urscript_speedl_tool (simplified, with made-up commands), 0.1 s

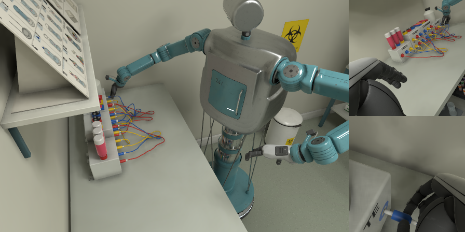R -406 935 1306, -37 85 -37, -24 30 92, 2, tips 18 34 107, 20 57 108, 7 46 62. L 334 728 622, -9 93 37, 98 15 -14, 96, tips 15 12 123, 21 -106 124, 4 -106 125. Base. Camera 978, 0 64 77, 100 0 0

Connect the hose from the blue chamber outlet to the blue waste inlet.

right: speedl(in_tool([0.016, -0.009, 0.012, 0.00, 0.00, 0.00]), a=5)
right: rq_move(255)
right: set_thumb([0.000, 0.000, 0.000])
right: set_index([0.000, 0.000, 0.000])
right: set_middle([0.000, 0.000, 0.000])
left: speedl(in_tool([0.000, 0.000, 0.000, 0.00, 0.00, 0.00]), a=5)
left: rq_move(0)
left: set_thumb([0.000, 0.000, 0.000])
left: set_index([0.000, 0.000, 0.000])
left: set_middle([0.000, 0.000, 0.000])
set_base([0.000, 0.000, 0.00])
